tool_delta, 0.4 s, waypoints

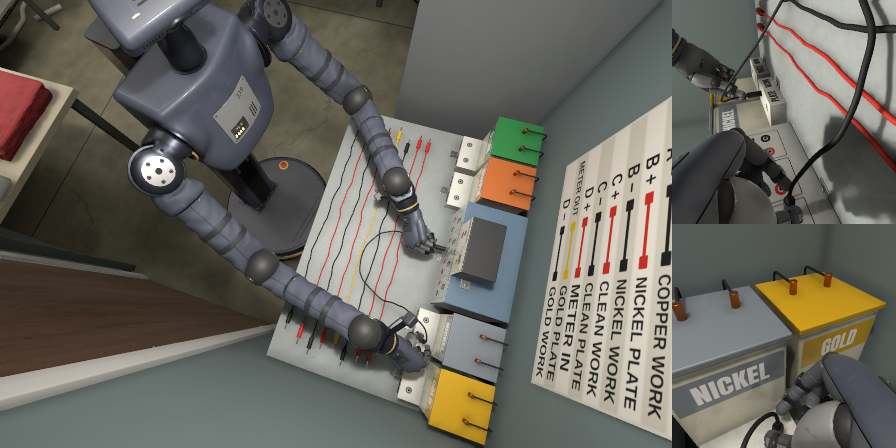R 185 892 -86, 51 82 26, 45 0 -89, 7, tips 15 31 125, 15 62 125, 6 44 74, -10 40 66, -21 39 59. L 231 916 179, 78 58 -26, 32 0 95, 7, tips 15 -31 124, 15 -63 126, 6 -43 74, -10 -40 66, -22 -39 59. Base. Camera 975, -5 97 26, 100 5 0

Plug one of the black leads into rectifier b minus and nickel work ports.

R500500500500500500501t499500500i500500500m500500500r500500500l500500500 L502499498500500500494t500495500i501506500m500500500r500500499l500500500 B500500500
